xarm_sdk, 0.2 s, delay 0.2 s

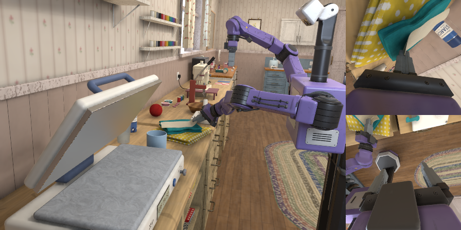R 420 -408 390, 0 0 -100, 0 -100 0, 94. L 578 -249 88, 79 -32 -52, 61 31 73, 3. Camera 336 1329 505, 22 -95 -24, -97 -24 4
right.set_servo_cartesian([420.1, -407.8, 389.6, -180.0, 0.0, 0.0])
right.set_gripper_position(850)
left.set_servo_cartesian([577.6, -248.5, 87.7, 125.2, 26.1, 85.1])
left.set_gripper_position(24)

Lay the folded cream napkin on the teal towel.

right.set_servo_cartesian([420.0, -407.8, 389.6, -180.0, 0.0, 0.0])
left.set_servo_cartesian([560.8, -257.1, 81.7, 126.4, 26.5, 85.6])
left.set_gripper_position(0)
